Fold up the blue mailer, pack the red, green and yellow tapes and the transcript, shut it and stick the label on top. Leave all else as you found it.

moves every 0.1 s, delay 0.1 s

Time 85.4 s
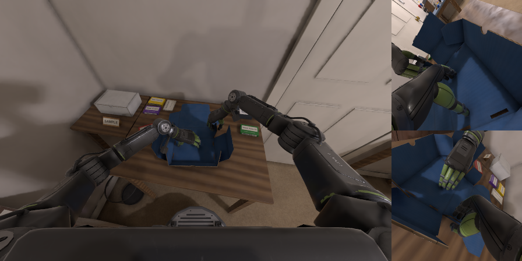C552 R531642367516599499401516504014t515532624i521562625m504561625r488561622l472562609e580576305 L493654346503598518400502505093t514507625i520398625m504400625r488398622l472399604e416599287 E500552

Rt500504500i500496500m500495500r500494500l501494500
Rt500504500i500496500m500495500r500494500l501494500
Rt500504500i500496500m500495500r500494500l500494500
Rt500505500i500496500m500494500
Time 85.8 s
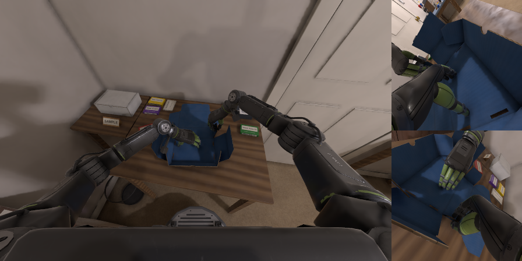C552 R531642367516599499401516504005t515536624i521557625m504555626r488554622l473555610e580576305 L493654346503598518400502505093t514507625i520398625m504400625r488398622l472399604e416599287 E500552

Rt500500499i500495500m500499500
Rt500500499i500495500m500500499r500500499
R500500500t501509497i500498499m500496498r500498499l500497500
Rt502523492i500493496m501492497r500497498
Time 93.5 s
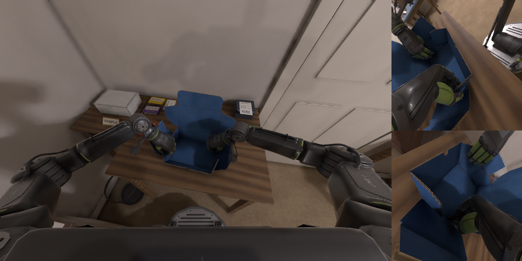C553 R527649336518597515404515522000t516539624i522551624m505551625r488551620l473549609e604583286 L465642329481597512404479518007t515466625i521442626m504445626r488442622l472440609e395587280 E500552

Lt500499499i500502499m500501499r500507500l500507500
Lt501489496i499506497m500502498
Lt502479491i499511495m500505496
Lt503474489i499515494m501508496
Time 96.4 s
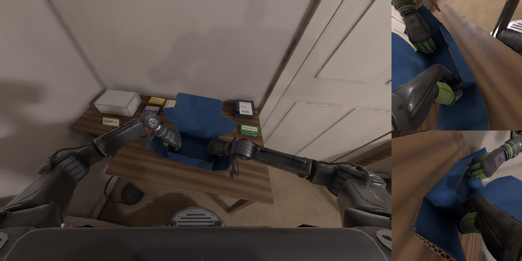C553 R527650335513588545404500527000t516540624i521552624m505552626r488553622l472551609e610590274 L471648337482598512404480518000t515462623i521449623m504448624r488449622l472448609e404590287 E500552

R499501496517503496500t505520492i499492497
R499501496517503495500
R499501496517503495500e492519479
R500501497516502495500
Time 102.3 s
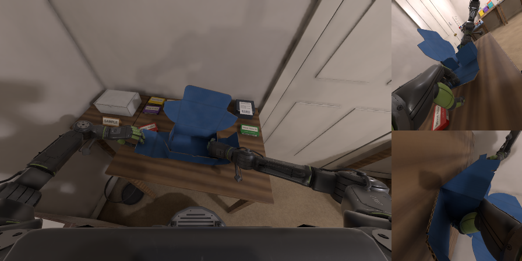C553 R527650343504563577400502503000t516539624i521554625m504551625r488549621l473550609e611591271 L429637339543590507411543485037t515479624i521428625m504427626r488427622l472424610e384587263 E500552

R498502499501500490500 L500496500
R498502499500500490500 L501496499
R499502499500500490500 L501496499
R499502499500499490500 L501495499500499500500t500505500i500494500m500495500r500495500l500495500
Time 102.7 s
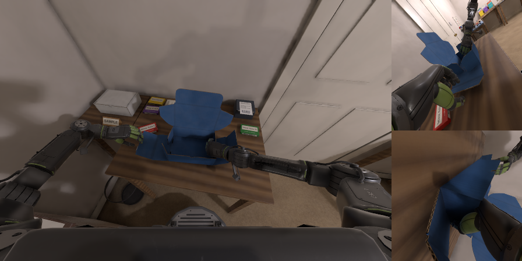C553 R526649343512563577401516503000t516539624i521553625m504551625r488549621l473550609e609589277 L428636339543590507411543485037t515479624i521428625m504427626r488427622l472424610e384587263 E500552

R499502499501499492500 L504492496499493501500
R500502498501500494500 L508490493497486503500i500496500
R501502498501500496500 L510489492495483504500
L511488492495483504500
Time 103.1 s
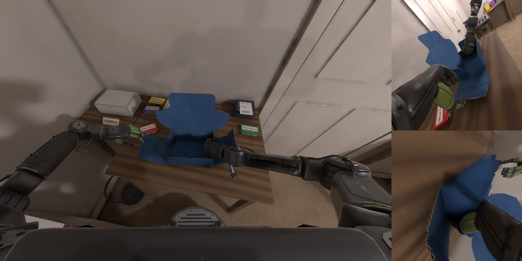C553 R525649343520561577404528503000t516539624i521554625m504551625r488549621l473550609e605588281 L430633337539592510413540471047t515484624i521422625m504422626r488422622l472420610e379582255 E500552

L511489492496483503500e485477483
L511489492496483503500
L510490493496483504500
L511492493496482504500
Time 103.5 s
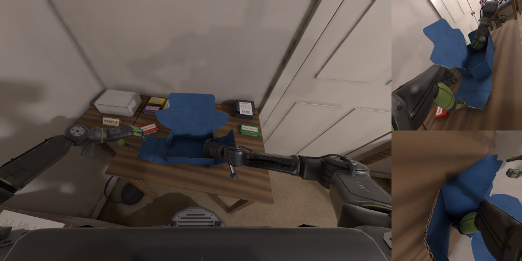C553 R525650343520561577404528502000t516539624i521554625m504551625r488549621l473550609e605588281 L433629335532594512420533449047t515484624i521422625m504422626r488422622l472419610e374575250 E500552

Rt496517493r500499499l500499500 L511494493496483503500
L512495493496483503500
L513497492496484503500
L514498493496484503500e501506498
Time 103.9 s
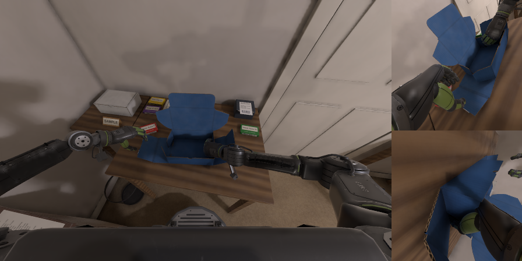C553 R525650343520561577404528502000t516539624i521553625m504551625r488548620l473549609e605588281 L438627331522597513437524426047t515484624i521422625m504422626r488422622l472419610e370565248 E500552

L514500494495483503500e504517498
L513502493495482503500
L513502494496482504500
L514503494496483504500
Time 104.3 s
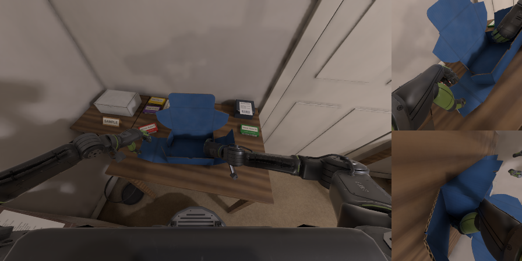C553 R525650343520561577404528502000t516539624i521553625m504551625r488548620l473549609e605588281 L443627328515598510454516413047t515484624i521422625m504422626r488422622l472419610e372571248 E500552

L514503494496483504500
L514503494496482504500
L514502493496482504500
L514502493495483504500
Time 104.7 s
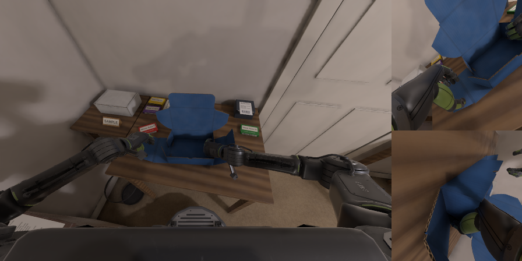C553 R525650343520561577404528502000t516539624i521553625m504551625r488548620l473549609e605588281 L449629326507600507482508402047t515484624i521422625m504422626r488422622l472419610e381589252 E500552

L514503493495483504500
L514503493496484504500
L509501495497489503500
L504500497
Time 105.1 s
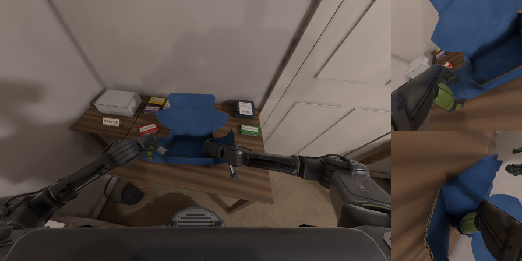C553 R525650343520561577404528502000t516539624i521553625m504551625r488548620l473549609e605588281 L455630323501600501506501400047t515484624i521422625m504422626r488422622l472419610e392600258 E500552

hold
hold
hold
hold
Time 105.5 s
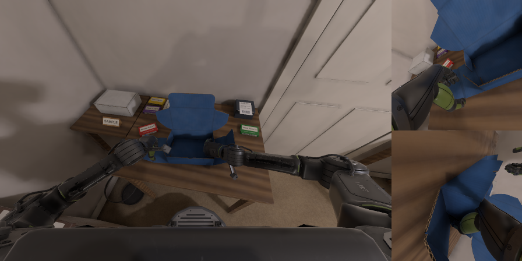C553 R525650343520561577404528502000t516539624i521553625m504551625r488548620l473549609e605588281 L455630323500600500508500400047t515484624i521422625m504422626r488422622l472419610e392600259 E500552

L500500499
hold
L500500499
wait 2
R501503498500500500500 L502510499
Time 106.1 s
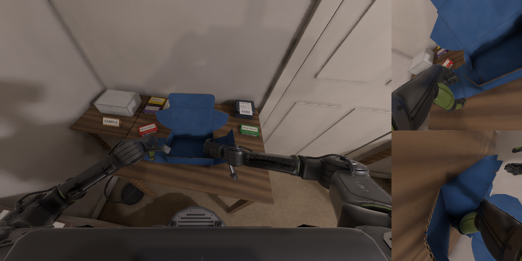C553 R525650343520561577404528502000t516539624i521553625m504551625r488548620l473549609e605588281 L455631322500600500508500400047t515484624i521422625m504422626r488422622l472419610e392600258 E500552

R501503498499500500500 L503520499
L504524499
R501503499499499499500 L505522500
L511513504
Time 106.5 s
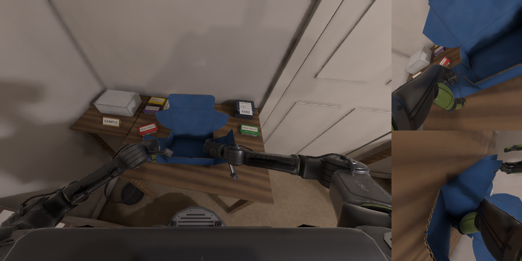C553 R525650343520562576404528502000t516539624i521553625m504551625r488548620l473549609e605588281 L456638323500600500508500400047t515484624i521422625m504422626r488422622l472419610e394602256 E500552

R501503499499500500500 L518503509
L519499509
L518500505m500501500l500501500
L519499502
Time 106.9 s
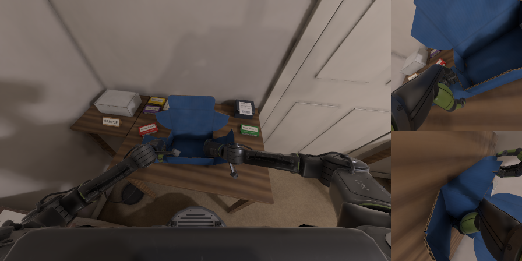C553 R525650343520564574404528501000t516539624i521553625m504551625r488548620l473549609e605587282 L463642326500600500508500400047t515484624i521423625m504422626r488422622l472419610e402607260 E500552

Rt495517493r500501501 L519499499t500499500r500503500l500504500
R501502499 L519499497t501491499i500503500m500502499e513505508
L518499496t501483498i500508499m500504499r500505500l500505500
L514499496t502476495i500512498m500506498r500504500
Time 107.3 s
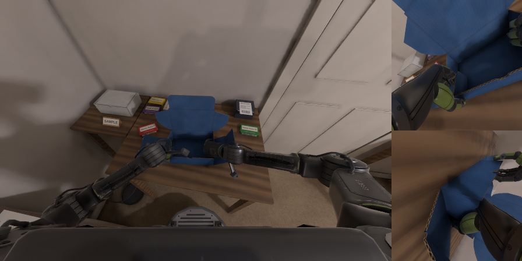C553 R525651343520564574404528501000t516539624i521553625m504551625r488549621l473549609e605587282 L471642326500600500508500400041t515480624i521424625m504424625r488424622l472423610e408610263 E500552

L509499496t503476493i500514497m500506498
L507499496t503483495m500504499
L507499496t503487496i500512497m500507499r500506500l500506500
L505499496i500510498m500507500r500507500l500507500
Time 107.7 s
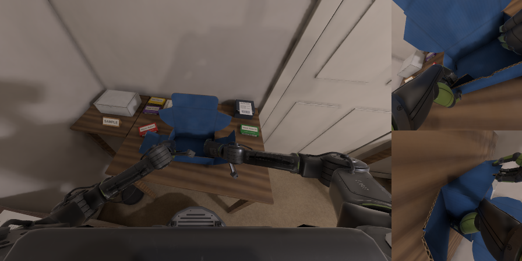C553 R525651343520564574404528501000t516539624i521554625m504550624r488549621l473549609e605587282 L475642324500600500508500400012t515460620i521436623m504430623r488428622l472426610e411611264 E500552

L505499496t502492498i500509498m500507500r500507500l500507500
L505499496t502491497i499508498m500505500r500505500l500505500
L504499496t503490497i499509498m500504500r500504500l500504500
L504499497t503488496i500510497m500504499r500504500l500503500
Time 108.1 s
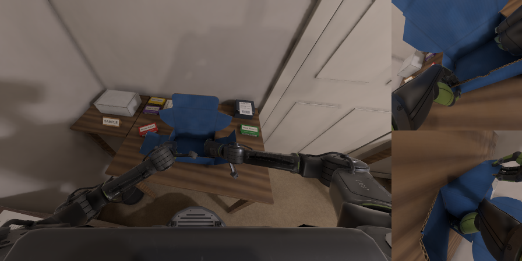C553 R525651343520564574404528501000t516539624i521554625m504549624r488549621l473549609e605587282 L476642323500600500508500400004t515458620i521440623m504438623r488436622l472434610e412612263 E500552

L503499497i500511497m500505499r500503500l500503500
L503498497t504486494i500512496r500503500l500503500
Lt503489496i500509497
L498499502t501496499i500503499m500501500r500500499l500499500
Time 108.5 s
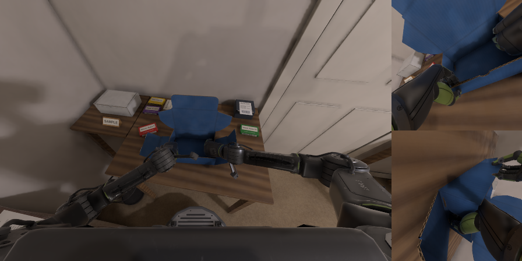C553 R525651343520564574404528501000t516539624i521554625m504549624r488549621l473549609e605587282 L478642322500600500508500400003t515459621i521442624m504440624r488439622l472439610e412613263 E500552

L494499506t500501500i500498500m500498500r500498500l500497500
Lt500502500i500496500m500496500r500495500l500494500
Lt500503500i500495500m500495500r500495500l500494500
Lr500496500
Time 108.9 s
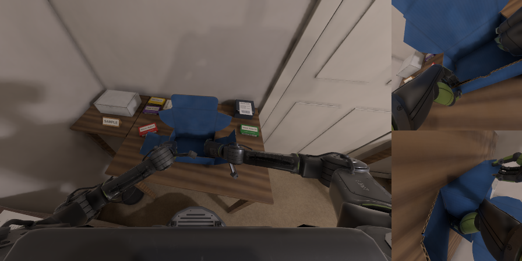C553 R525651343520564574404528501000t516539624i521554625m504549624r488549621l473549609e605587282 L476642323500600500508500400008t515461622i521439624m504438624r488437622l472436610e411612263 E500552

Lm500499500
Lt500500499
Lt499500499
L498499500t499509500i500495500m500494500r500491500l500491500
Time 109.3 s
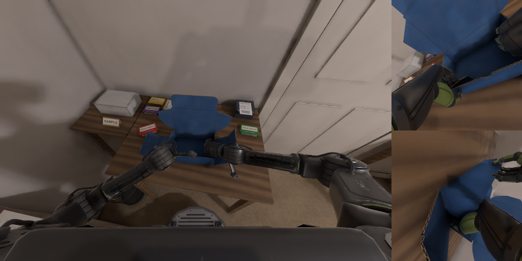C553 R525651343520564574404528501000t516539624i521554625m504550624r488549621l473549609e605587282 L476642323500600500508500400014t515464622i521435624m504435624r488434622l472432610e411612263 E500552

L490499504t500517502i500489501m500491501r500490500l500489500
L482499507t500514503i500488501r500493500l500493499
Ri499490497m500496498r500499499 L477499505t501511502i500490501m500493501r500495499l500495499
L477498503t501506501i500496500
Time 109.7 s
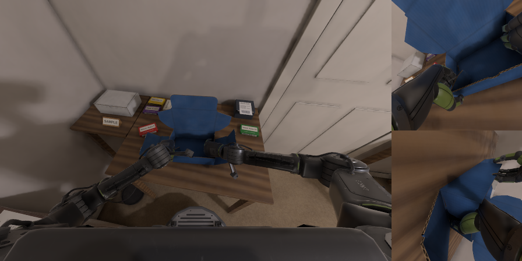C553 R525651343520564574404528501000t516539624i521554625m504550624r488549621l473549609e605587282 L471642325500600500508500400039t514479624i521423625m504427625r487424622l472422609e406609262 E500552

L481492500i500501500m500497500r500498500
L483485499500502500500t500499500i500504500m500501500r500502500l501502500
L480477500500509500500t500499500i500504500e473478500
L476471501500515500500t500496500i500505500m500504500r500505500l500505500e464469499
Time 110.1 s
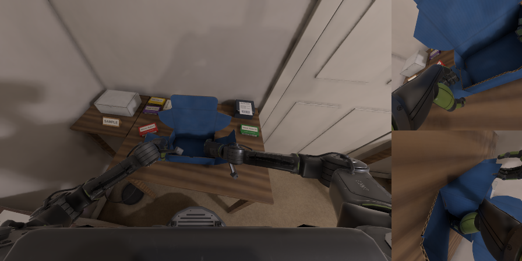C553 R525651343520564574404528501000t515539624i520554626m504550624r488548620l473549609e605587282 L463639326500600500507500400045t515483624i521423625m504423625r487422622l472420609e401606261 E500552

L475474502501517499500t500495500i500502500m500501500
L478481503502518498500t501486497i500506499m500503499r500502500
L481488504503518497500t500496500i500503500m500501500
Ri500490495r500501501 L483494505504517496500t501490498i500507499m500505500
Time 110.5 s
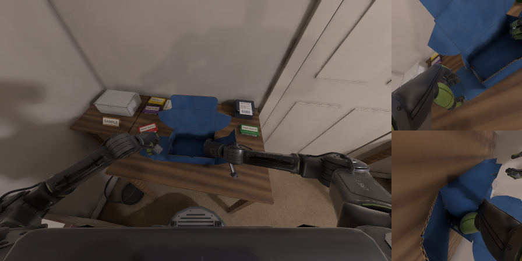C553 R525651343520564574404528501000t516539624i520554626m504550624r488548620l473549609e605587282 L452628328502600502478502402030t516473623i521429625m504427625r487427622l472425609e383589256 E500552

L483498505505517496500t499507502i500498501m500500501
L484499505505517496500t499507501
L484499506505517496500
L483499506505517496500t500503500
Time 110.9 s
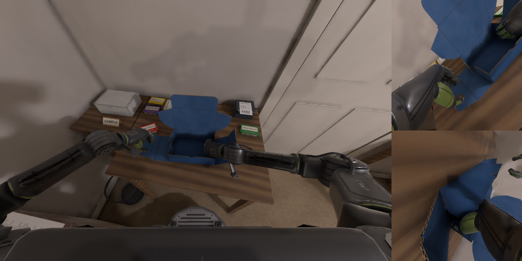C553 R525651343520564574404528501000t516539624i521554625m504550624r488549621l473549609e605587282 L446627330508599507456510411032t515476624i521429626m504428625r487427621l472425609e376579252 E500552

L483498506505517495500
L483498506504517495500
L483499507504517496500
L484499506505518496500
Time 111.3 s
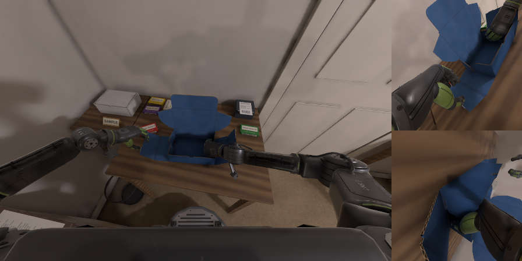C553 R525651343520564574404528501000t516539624i521554625m504550624r488549621l473549609e605587282 L437627334518598511434520428036t515479624i521428626m504428625r487427621l472425609e372569250 E500552

L485498506505518496500
L485499506505518496500
L485499506505518496500
L485499506505518496500
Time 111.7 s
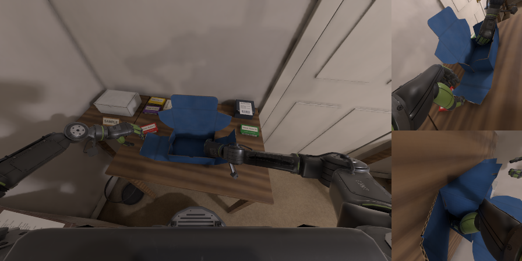C553 R525651343520564574404528501000t516539624i521554625m504550624r488549621l473549609e605587282 L430627337527596512419529450036t515479624i521428626m504428625r487427621l472425609e374575252 E500552

L484498506505518496500
L486498505504516497500
L493499503503509498500
hold
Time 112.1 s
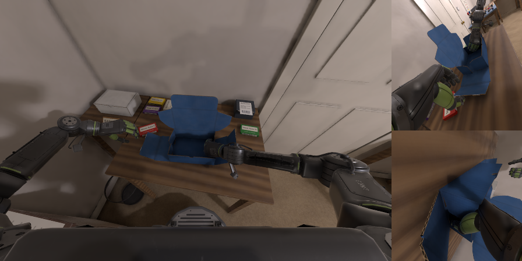C553 R525651343520564574404528501000t516539624i521554625m504550624r488549621l473549609e605587282 L424627340535593511412537471036t515479624i521428626m504428625r487427621l472425609e378580257 E500552

hold
hold
L500499499
hold
L497508504500504499500
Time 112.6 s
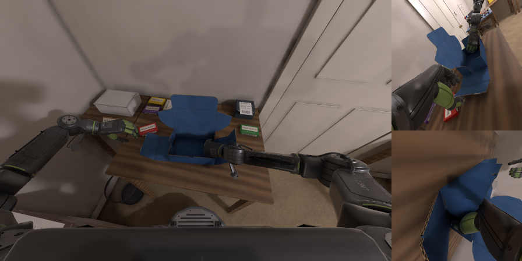C553 R525651343520564574404528501000t516539624i521554625m504550624r488549621l473549609e605587282 L424627340536593511411538474036t515479624i521428626m504428625r487427621l472425609e378580258 E500552

L493523511500509497500
L492532514501512495500
L495533511501510496500
L498532506501506498500
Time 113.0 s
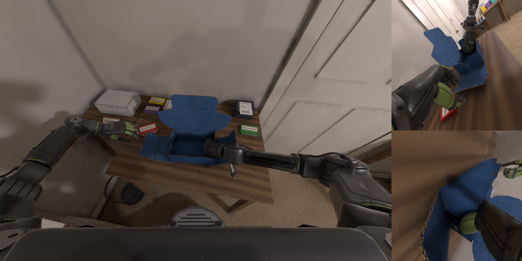C553 R525651343520564574404528501000t516539624i521554625m504550624r488549621l473549609e605587282 L421638345543590507411543486036t515479624i521428626m504428625r487427621l472425609e390588272 E500552

Rm500497499r500499499 L501530501
L505524498
L516507498500500500500
L525490498500500499500t500503500i500497500m500497500r500497500l500498500
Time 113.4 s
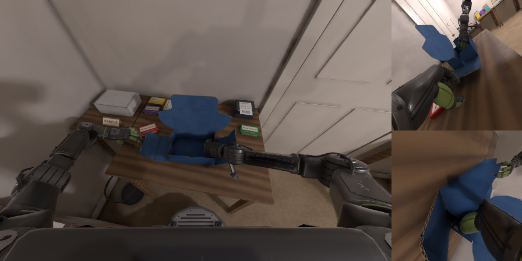C553 R525651343520564574404528501000t516539624i521554625m504550625r488548620l473549609e605587282 L423650345544590505411544489036t515479624i521428626m504428625r487427621l472425609e395591276 E500552

L526481497500500497500e491500488
L524480496500501496500t500505500i500492500m500493500r500495500l500495500
L525480496501501496500t500504500i500493499m500493500
L526481498503502495500t500505500i500494500m500492500r500496500l500495500
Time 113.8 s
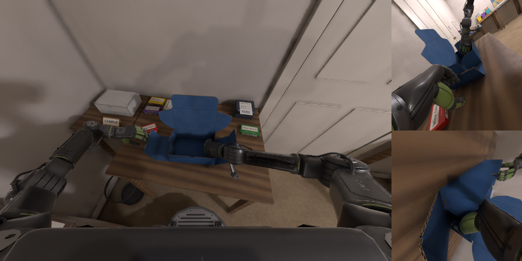C553 R525651343520564574404528501000t516539624i521554625m504550625r488548620l473549609e605587282 L432643345548588505413548490042t515482624i521425626m504425625r487424622l472422609e393591272 E500552

L528486499504506492500i500496500m500494500r500497500
L529491502505509489500t500504500i500497500m500494500r500496500l501497500
L531496503505510487500m500497500l500497500
L528499503505509488500i500497500m500501500l500498500
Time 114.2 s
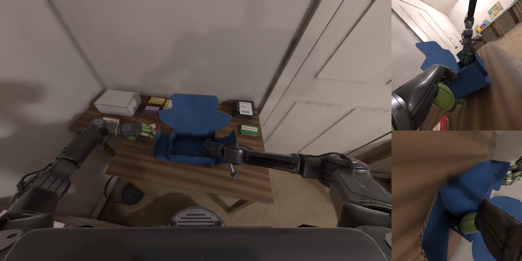C553 R525650343520563575404528501000t515539624i521554625m504550625r488548620l473549609e605587282 L446636345560579506420560502055t515487624i521420625m504416625r487418621l473416609e399595276 E500552

L517500501i500497500
L506499500501501498500i500497500
L501500499500500500500
L500500499
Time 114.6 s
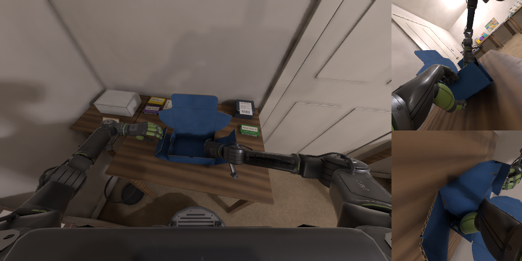C553 R525651343520564574404528501000t515539624i521554625m504550625r488548620l473549609e605587282 L452636345568573504427567509056t515488624i521417625m504417625r487417621l472415609e402597278 E500552

L502501500500501499500t500501500i500499500r500499500l500499500
L511506502500504494500i500499501
L520511504501506490500t500499500r500501500l500502500
L524506504505505495500t501494500i500504500m500501500
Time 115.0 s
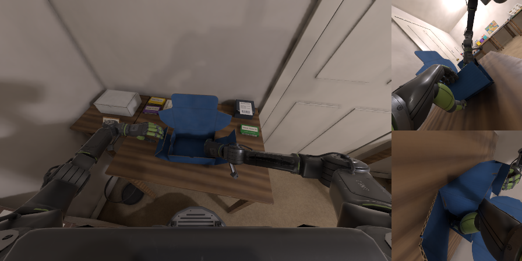C553 R525651343520564574404528501000t515539624i521554625m504550625r488548620l473549609e605587282 L454637346571571502430570511058t515489624i521415625m504417625r487417621l472414609e406597282 E500552

L522497502508501504500t501489499i500508499m500503500r500503500l500503500
L519493501510498509500t501485498i500510499m500504499l500502500e485504485
L518493500510498510500t501485498i500509500m500504500r500504500l500504500
L518495500509498510500t500492499i500505500m500502500
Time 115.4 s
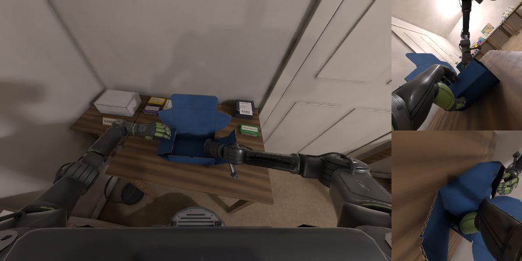C553 R525651343520564574404528501000t515539624i521554625m504550625r488548620l473549609e605587282 L463638347570571507429567520045t516480624i521420625m504420625r487419621l472418609e408598282 E500552

L518497501508498509500t499493499i500506499m500505500r500507500l500506500
L514500500507497508500t498502501i500503500m500502500
L508503500505497507500t498501501i500504500m500503500r500506500l500506500
L504505500504497508500t499500500i500504500m500503500r500505500l500505500
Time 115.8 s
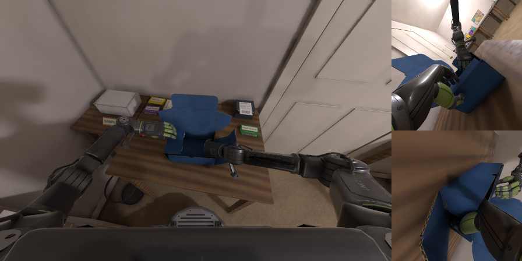C553 R525651343520564574404528501000t515539624i521554625m504550625r488548620l473549609e605587282 L470637348558579520419553525034t516474623i521424625m504424625r487426622l472424609e404599277 E500552

L504505500504497508500t500498500i500505500
L504505500504497509500t500497500m500503500r500503500l500502500
L503505500504496510500i500504500l500502500
L504504499503496511500t500497499i500504499m500502500r500502500l500502500
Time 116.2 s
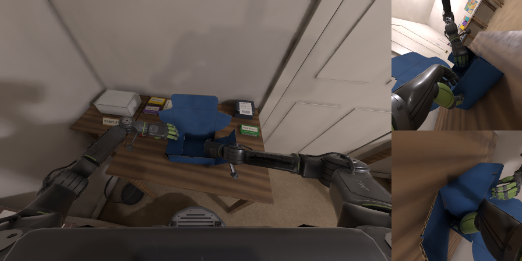C553 R525651343520564574404528501000t515539624i521554625m504550625r488548620l473549609e605587282 L471639348548584526413542524031t515473624i521427625m504427625r487431622l472429609e402599276 E500552

L504504499503496510500i500505499m500502500r500502500l500502500
L502503500502497506500t500497500m500502500r500502500l500502500
Lt500499500i500503500
L499501500500500501500t500501500i500502500
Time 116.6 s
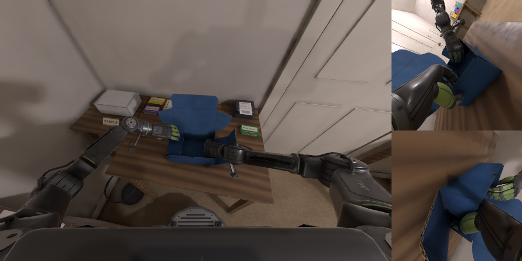C553 R525651343520564574404528501000t515539624i521554625m504550625r488548620l473549609e605587282 L472641349535588533407529521026t515471623i521429625m504430625r487433622l472431609e400598275 E500552

Lt500502500i500501500m500499500
L500501500
L501504500500499504500t500500501i500501500m500499500
L502506499500497507500t500499500m500501500e497495503
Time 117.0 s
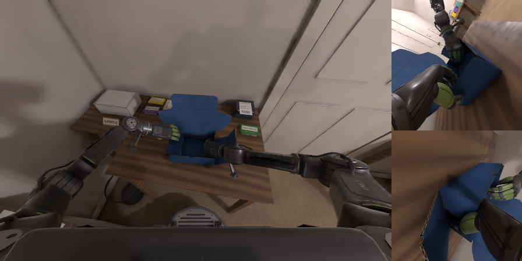C553 R525651343520564574404528501000t515539624i521554625m504550625r488548620l473549609e605587282 L472641349532589533406527520029t515472624i521428625m504430625r487434621l472432609e400597275 E500552

L502507499501496508500i500501500
L502508499501497509500t500501500i500499500m500503500r500498500l500499500
L502507500500498507500t500497500i500502500m500500501r500499500
L501507500500498504500t501490498i499506499m500501500
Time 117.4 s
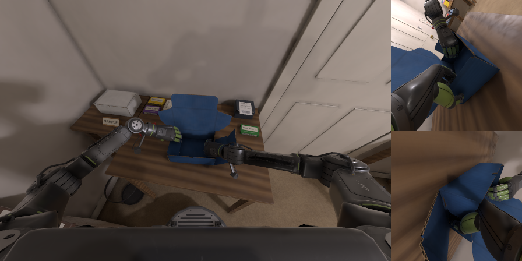C553 R525651343520564574404528501000t515539624i521554625m504550625r488548620l473549609e605587282 L473645349520591535403515516028t515472624i521427625m504431625r487433622l472431609e399596277 E500552

L500508499501498503500t502484496i499509499m500503499
L500509499501499503500t502487496
L500510499t502488497i500508499m500504499r500502500l500502500
L500511499i500508498
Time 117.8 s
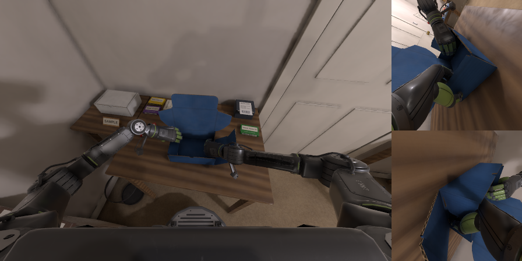C553 R525651343520564574404528501000t515539624i521554625m504550625r488548620l473549609e605587282 L473647349516591537402512514020t514467622i520431625m504432624r487433622l472431609e400596277 E500552

L499512499499501500500
L499511499499501499500
L499509498
L500506498
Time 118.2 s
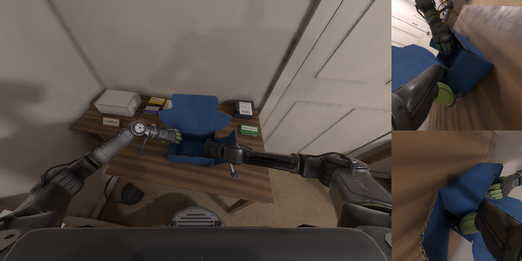C553 R525651343520564574404528501000t515539624i521554625m504550625r488548620l473549609e605587282 L472649349518591536402513515016t514465622i520433624m504434624r487435622l472433609e400597276 E500552

Lt503490497i500506499m500503499r500502500l500501500
hold
Lt503488496i500508499m500504499
L499506498t504478491i500513497m500507498r500504499
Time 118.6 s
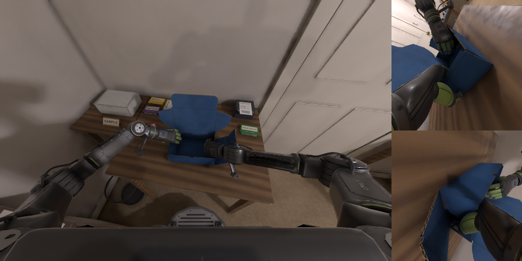C553 R525651343520564574404528501000t515539624i521554625m504550625r488548620l473549609e605587282 L472649349518591537402513515015t514464622i520434624m504434624r487435622l472434609e400597276 E500552

L498507498t505474489i500515496m500507498r500505498
L499506498i500514495m500507498l500502500
Rt496517494i500489496m501497498r500501501 Li500513495m501507498r501505499
Li499513496m501507498l500502500
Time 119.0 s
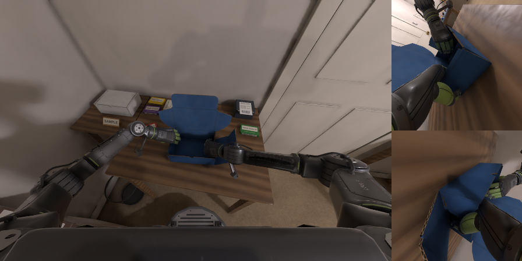C553 R525651343520564574404528501000t515539624i521554625m504550625r488548620l473549609e605587282 L471650350517591537402513515005t513458620i521438623m504438623r487438621l472435609e400597276 E500552

hold
Lr500505498
Lt506480491i500511496
hold
L502504497505500500500
